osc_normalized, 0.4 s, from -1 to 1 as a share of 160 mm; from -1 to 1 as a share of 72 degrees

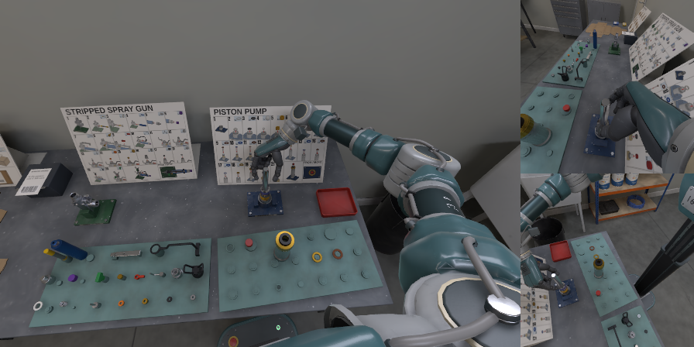R 515 -143 178, -48 18 -86, 37 93 -1, 27, tips 15 18 125, 15 76 126, 7 43 74, -10 40 66, -21 39 60. Base. Head -15 55. Camera 125 -23 783, 55 -15 -82, -26 -97 0

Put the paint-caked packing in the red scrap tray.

[-0.002, 0.003, -0.228, 0.000, 0.000, 0.000, 0.45, 0.000, 0.000, 0.000, 0.000, 0.000, 0.000, 0.000, 0.000, 0.000, 0.000, 0.000, 0.000, 0.000, 0.000, 0.000, 0.000, 0.000, 0.000, 0.000, 0.000]
